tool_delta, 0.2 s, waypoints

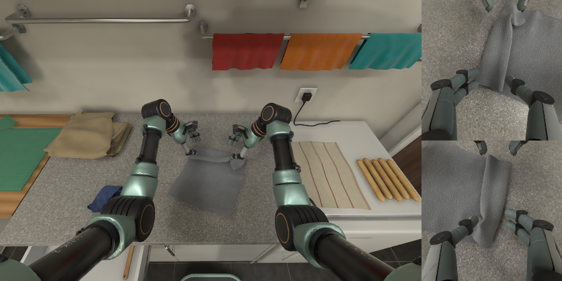R 90 611 457, -49 87 9, 0 -11 99, 46, tips 0 -32 146, 12 31 147, -12 31 147. L -63 612 477, 47 88 10, 0 12 -99, 45, tips 0 32 145, 12 -30 147, -12 -31 147. Base. Head 0 50. Camera 837, 0 77 64, 100 0 0

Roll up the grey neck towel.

R503513511510500505500t500499500i500500500m500500500 L499472512489499494501t500500500i500500500m500500500 B500500500
